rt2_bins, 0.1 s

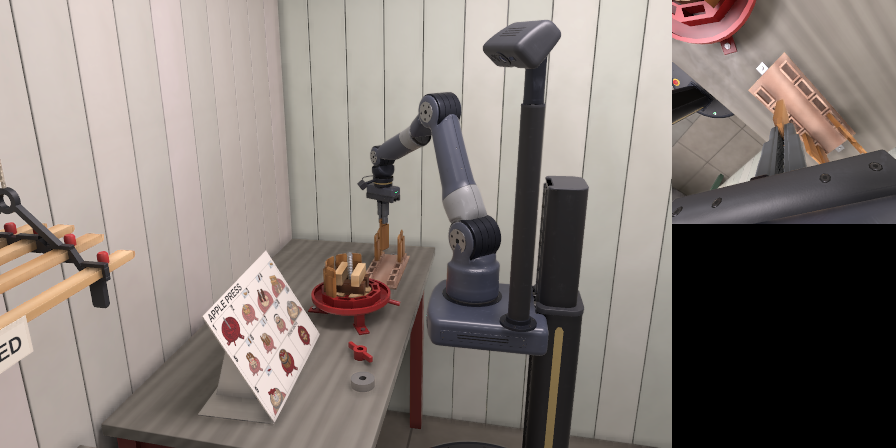R 375 -331 225, 1 0 -100, 89 -46 1, 5. Base. Camera 20 1513 817, 26 -92 -31, -96 -26 -3

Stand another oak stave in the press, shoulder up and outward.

0 127 148 137 128 128 112 255 128 128 128
